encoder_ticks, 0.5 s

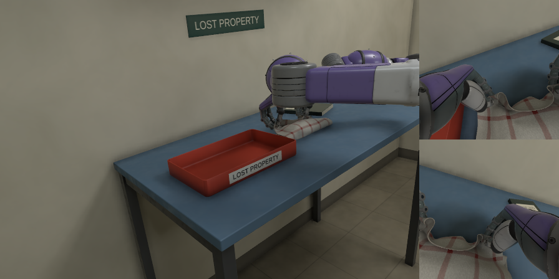R joints 108 30 -72 88 50 -76 74, 652 -73 36, -1 24 -97, 97 -24 -7, 0, tips 15 43 121, 21 58 124, 4 57 124, -12 55 122. L joints 124 32 -94 88 61 -65 80, 655 74 50, 0 -23 -97, -98 -21 5, 0, tips 15 -44 122, 21 -57 125, 4 -55 124, -13 -52 122. Torso joints 329. Base. Camera -60 854 381, 78 -52 -33, -59 -80 -12
3279,2389,1225,3045,2612,1182,2895,0,15,43,121,21,58,124,4,57,124,-12,55,122,3463,2411,979,3044,2748,1310,2957,0,15,-44,122,21,-57,125,4,-55,124,-13,-52,122,329,0,0,2048

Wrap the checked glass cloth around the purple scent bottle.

3279,2383,1223,3031,2609,1184,2894,0,16,41,122,21,57,124,4,59,125,-12,60,122,3443,2406,975,3043,2721,1307,3003,11,15,-33,124,21,-60,125,4,-61,125,-13,-61,122,329,0,0,2048
